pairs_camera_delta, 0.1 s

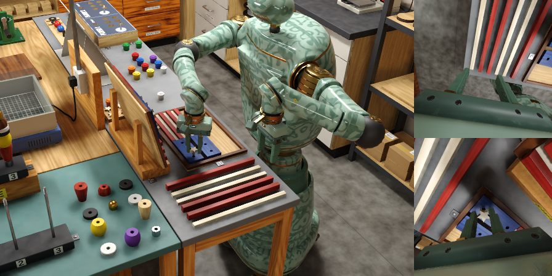R -43 37 1765, -2 82 57, -99 -10 10, 27. L 183 44 1587, -2 82 57, -47 -52 71, 60. Base. Camera 1101, 3 -82 -57

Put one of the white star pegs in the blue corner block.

R: position x=+0 y=+4 z=+2 rotation rx=+0.0 ry=+0.6 rz=+0.4 grip=-27 | L: position x=+0 y=+0 z=+0 | base forward=+0 left=+0 turn_left=+0.0
